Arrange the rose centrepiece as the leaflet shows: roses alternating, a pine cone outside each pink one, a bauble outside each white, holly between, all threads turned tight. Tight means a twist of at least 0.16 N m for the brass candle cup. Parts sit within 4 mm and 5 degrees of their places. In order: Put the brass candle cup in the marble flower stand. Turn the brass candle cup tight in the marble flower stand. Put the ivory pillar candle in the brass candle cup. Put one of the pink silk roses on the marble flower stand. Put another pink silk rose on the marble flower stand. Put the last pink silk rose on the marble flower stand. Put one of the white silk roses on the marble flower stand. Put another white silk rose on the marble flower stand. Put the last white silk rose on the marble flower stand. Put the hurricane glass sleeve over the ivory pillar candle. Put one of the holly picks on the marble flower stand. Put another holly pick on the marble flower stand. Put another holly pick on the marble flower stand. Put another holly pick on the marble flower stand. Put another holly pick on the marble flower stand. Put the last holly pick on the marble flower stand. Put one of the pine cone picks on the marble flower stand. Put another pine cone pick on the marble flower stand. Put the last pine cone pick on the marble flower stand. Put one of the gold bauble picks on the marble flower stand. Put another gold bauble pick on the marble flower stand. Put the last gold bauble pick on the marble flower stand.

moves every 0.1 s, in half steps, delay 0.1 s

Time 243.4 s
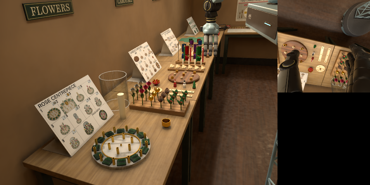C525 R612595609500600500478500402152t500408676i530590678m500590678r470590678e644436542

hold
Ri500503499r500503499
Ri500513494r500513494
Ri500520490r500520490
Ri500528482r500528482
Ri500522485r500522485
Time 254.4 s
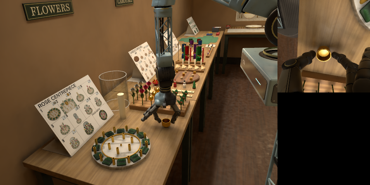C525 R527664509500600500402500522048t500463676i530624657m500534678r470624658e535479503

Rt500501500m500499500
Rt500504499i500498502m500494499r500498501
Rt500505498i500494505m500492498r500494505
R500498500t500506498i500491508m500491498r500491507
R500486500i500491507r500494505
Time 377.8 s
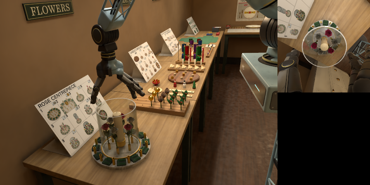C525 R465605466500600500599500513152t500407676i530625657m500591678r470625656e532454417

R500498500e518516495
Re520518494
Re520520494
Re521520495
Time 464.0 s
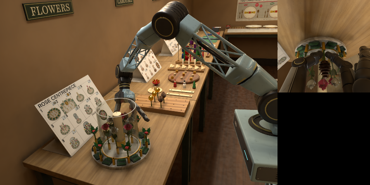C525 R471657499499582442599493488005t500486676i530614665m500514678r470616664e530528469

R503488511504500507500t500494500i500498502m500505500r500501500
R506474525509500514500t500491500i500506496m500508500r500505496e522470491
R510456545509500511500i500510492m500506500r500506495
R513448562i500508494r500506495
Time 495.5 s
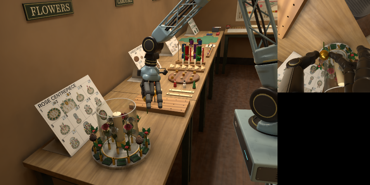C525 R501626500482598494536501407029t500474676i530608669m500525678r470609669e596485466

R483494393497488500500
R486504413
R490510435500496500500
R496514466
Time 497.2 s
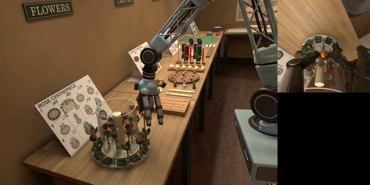C525 R497634477482598490542499409029t500474676i530608669m500525678r470609669e592486464

R500522500
R499518499
R497518497
R500522497
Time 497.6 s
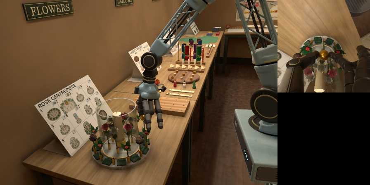C525 R497639477481598490542499409029t500474676i530608669m500525678r470609669e589488468

R500526500
R501530501
R500530500
R500526500
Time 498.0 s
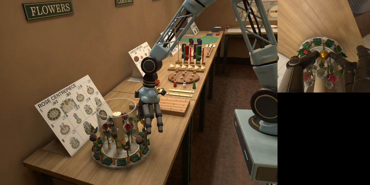C525 R497644477481598490542499409029t500474676i530608669m500525678r470609669e587489470

R500520500
hold
hold
hold
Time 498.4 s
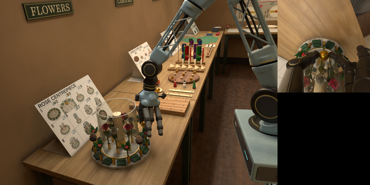C525 R497647477481598490542499409028t500474676i530608669m500525678r470609669e584491472

Rt500502499m500497499
R500498500t500501500m500499500
Rt500499500m500501500
hold
Rt500499500m500501500
R500498500t500498500m500501500
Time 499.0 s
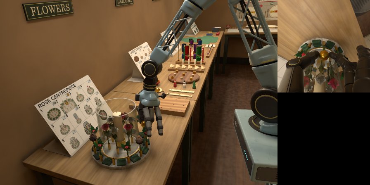C525 R497647477481598490542499409031t500473676i530608669m500527678r470609669e584491472

R500484500501500499500t500494500i500501499m500505500r500501499
R500466503504500496500t500493500i500508494m500506500r500508494
R509448517503504497500i500512491r500512491
R519442538501512499500i500512491m500502500r500512491
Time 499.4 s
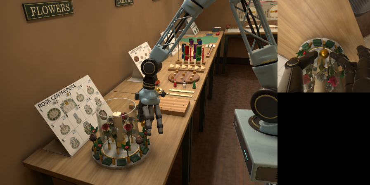C525 R497642477482598492542500409041t500468676i530612667m500531678r470612666e587488468

R534452565499528501500i500509493r500509493
R543470585499544504500i500506495
R548490595497556506500r500503497
R550500596500564506500
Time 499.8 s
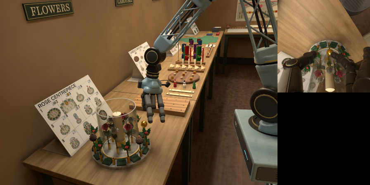C525 R504634491479598496521500402044t500465676i530623658m500533678r470623658e596485465

R544508594500566506500
R541510594502568507500
R537510598503568506500r500501500
R531508598504568507500
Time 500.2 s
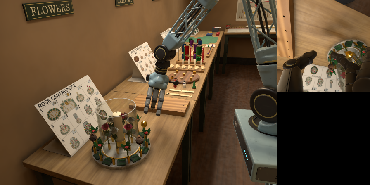C525 R512636511475597506475499403044t500465676i530624657m500533678r470624657e597485465

R523508598506566505500
R519510600506566505500
R511510602507568504500
R503510602507568504500
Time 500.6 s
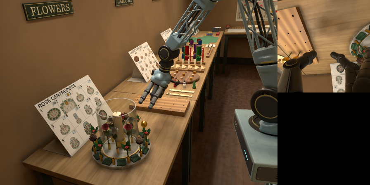C525 R517638531477595519434499425044t500465676i530624657m500533678r470625657e591487466

R499510600509566503500
R495510602507564501500
R492512602507560501500e404538500
R489516605508556500500e403546510
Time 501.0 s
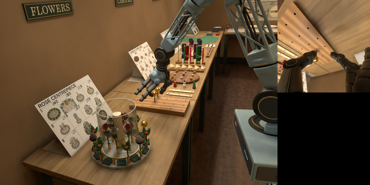C525 R517640552487594531407499463044t500465676i530624657m500533678r470625657e576493468

R490524598508542500500e416548522
R493530587506526500500e437546534
R496538557
R495542526503502500500
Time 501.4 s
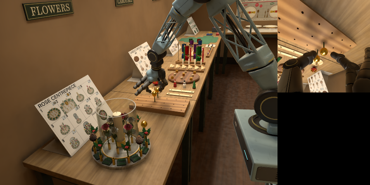C525 R516645571495593536401500488044t500465676i530624657m500533678r470625657e563502475

R496536504
R499524499
R500514500
R499508499
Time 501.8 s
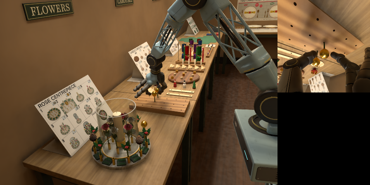C525 R516651572496593537401500488044t500465676i530624657m500533678r470625657e560504477

R499504499
hold
hold
hold
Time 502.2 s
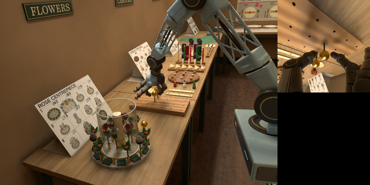C525 R516652572495593537401500488044t500465676i530624657m500533678r470625657e559505477

R499496501t500502500m500498500
R497496503t500505500m500495500
R497496503m500495500
Rt500505500m500495500
Rt500505500m500495500
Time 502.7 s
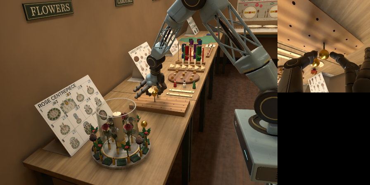C525 R515651573496593537401500488036t500469676i530624657m500528678r470625657e559505477

Rt500505500m500495500
Rt500505500m500495500
Rt500501500m500497499
Rt500503499i500496503m500494498r500497503
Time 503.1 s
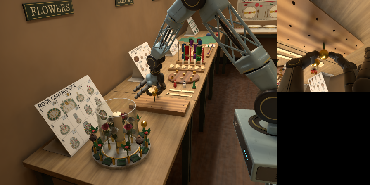C525 R515651573495593537401500488029t500473676i530624657m500525679r470625657e559505477

R500498500i500494505r500494505
R500484500t500505499i500494505m500493498r500493506
R500464500i500495504r500494505
R500442497i500494505r500494505
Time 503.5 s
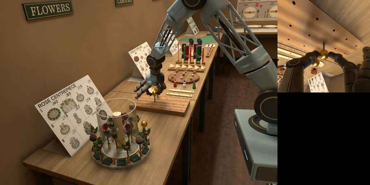C525 R515649573495593537401500488029t500473676i530618662m500525678r470619662e561503476

R500430492i500494505
R493428469i500494505r500498502
R488434442i500494504
R483440418499502499500
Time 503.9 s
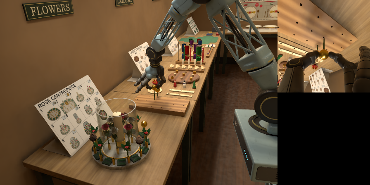C525 R515638571495593537401500488028t500473676i530613666m500525678r470615666e566498471

R479442406
R479442400
R479444397501502499500
R479446397
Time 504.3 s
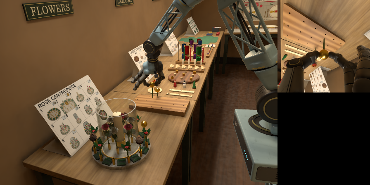C525 R511626553495593537401500488028t500473676i530608669m500525678r470613667e573491456

R477450396499504499500
R477450399
R476450397
R473448398499502499500
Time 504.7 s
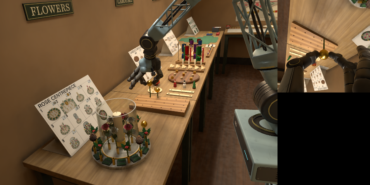C525 R506614530496593537400500490028t500473676i530608669m500525678r470613667e584484442

R470448398
R467448400499504499500
R465450401
R462448401
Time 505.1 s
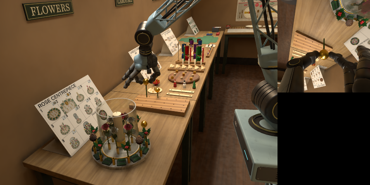C525 R500603509497593537400500492028t500473676i530608669m500525678r470613667e593481436

R460448399500502500500
R458448402500504500500
R456450404
R453450407499502499500
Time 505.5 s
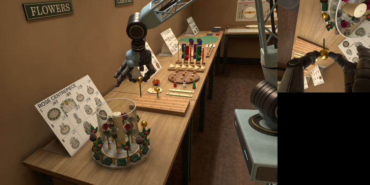C525 R494594492497593537400499494028t500473676i530608669m500525678r470613667e596481433

R452450405499502499500
R449448408
R446452408499502499500
R445456407500504500500
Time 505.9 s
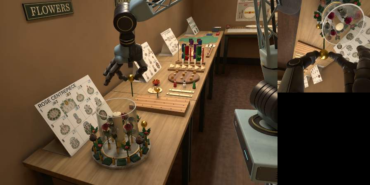C525 R483582470498593537400500495028t500473676i530609669m500525678r470613667e592481429

R443466405
R443486405500502500500
R445508410e447520463
R450540419500502500500e442522462
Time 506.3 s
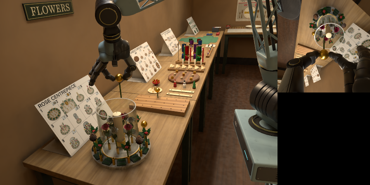C525 R472577451499593537400500497028t500473676i530609669m500525678r470613667e584484424

R457566429500502500500
R466588446
R475602460499502501500
R484610471499502501500
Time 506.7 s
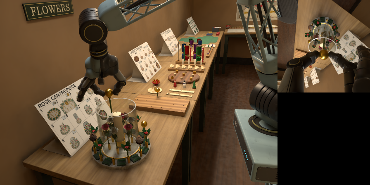C525 R464591438500593538400501498028t500473676i530609669m500525678r470613667e572489417

R488614481
R491614486
R495612490499500501500
R498594496
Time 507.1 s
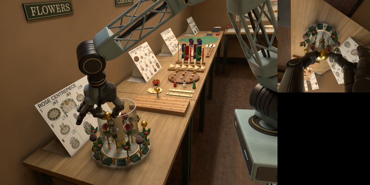C525 R461614434500593538400501499028t500473676i530609669m500525678r470613667e562495413

R500570500
R500542500
R501526499
R500514500
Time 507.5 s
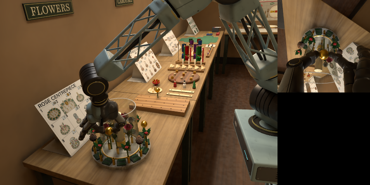C525 R461627434500593537400500500028t500473676i530609669m500525678r470613667e557498412

hold
R501502501
hold
R500500500
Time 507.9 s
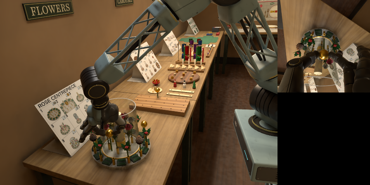C525 R461628434500593537400500500028t500473676i530609669m500525678r470613667e557498411

hold
hold
R500514497503500500500
R500528494506500500500
R500536494508500500500
